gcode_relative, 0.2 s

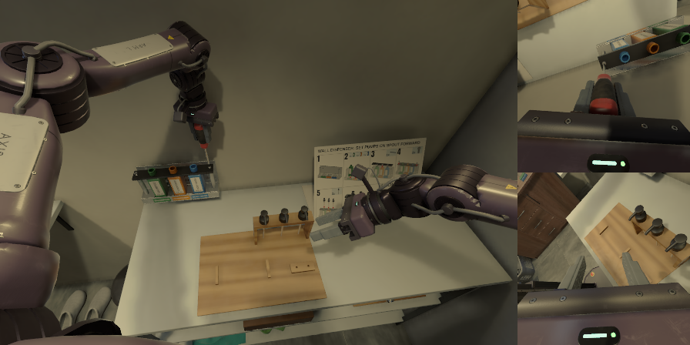R 447 -36 308, -16 73 -67, 91 -16 -38, 56. L 641 351 348, 8 3 -100, 0 100 3, 29. Base. Head 16 47. Camera 134 23 810, 65 19 -73, 28 -96 0

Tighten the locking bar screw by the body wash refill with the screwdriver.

T1 G91 G1 X0.2 Y0.5 Z-0.1
T2 G91 G1 X1.2 Y-0.1 Z-0.3 A-2.0 B-0.4 C24.5 S0.0
